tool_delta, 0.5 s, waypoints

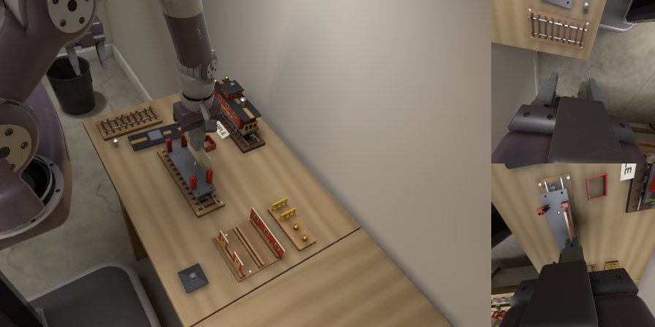R -53 642 626, 0 100 -1, 84 0 54, 2. L -347 591 829, 0 100 -1, -84 0 -54, 57. Base. Camera 1563, 7 75 66, 100 -10 0

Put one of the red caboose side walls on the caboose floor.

R500500512500500500498 L500500500500500500500 B500500500
